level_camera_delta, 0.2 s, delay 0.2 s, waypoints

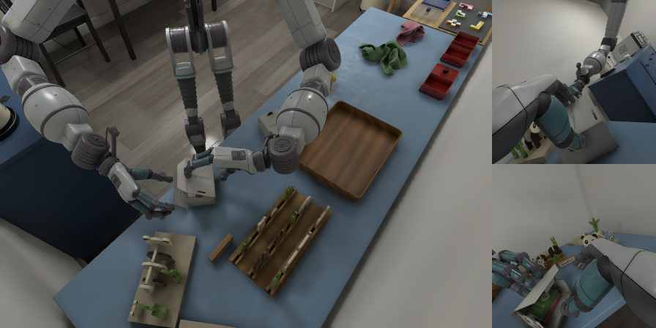R -236 753 398, 83 56 8, 19 -14 -97, 90, tips 21 3 153, 30 113 155, 6 113 154. L -125 737 456, -65 75 -8, 75 66 9, 84, tips 22 -6 153, 30 -110 155, 6 -111 155. Base. Camera 1631, 0 83 56, 100 0 0

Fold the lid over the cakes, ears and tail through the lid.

R484521529518512504501t501501500i500500500m500500500 L499513500500500501499t500500500i500500500m500501500 B500500500
